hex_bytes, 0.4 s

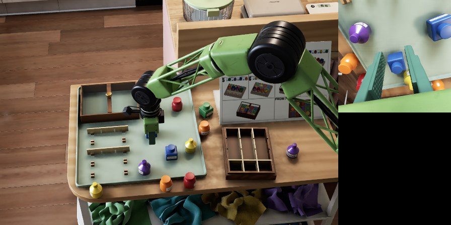R -60 1342 1156, 1 100 0, -8 0 100, 34. Base. Camera 1436, 0 72 69, 100 0 0

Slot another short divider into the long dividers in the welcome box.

C519028EB7ED8077BAAC4800800800
